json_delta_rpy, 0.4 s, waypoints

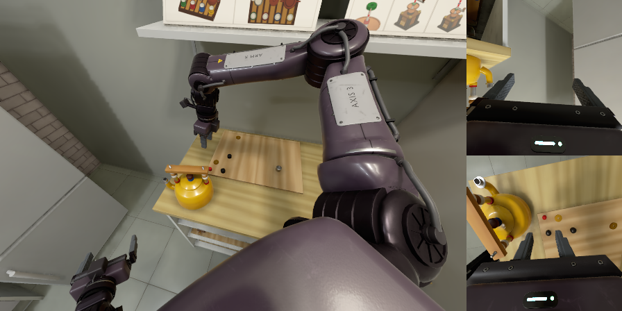R 564 -227 213, 12 7 -99, 59 -81 2, 41. L 427 202 85, 88 -9 -47, 16 98 9, 110. Base. Head -35 48. Camera 119 -46 647, 55 -38 -74, -57 -82 0

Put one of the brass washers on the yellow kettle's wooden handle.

{"right": {"position": {"x": 56.2, "y": -115.5, "z": -66.9}, "rotation": {"roll": 4.0, "pitch": -7.2, "yaw": -15.4}}, "left": {"position": {"x": -0.1, "y": -0.3, "z": 0.1}}, "base": {"forward": -0.1, "left": -0.1, "turn_left": 0.0}, "head": {"pan": 0.1, "tilt": 0.0}}
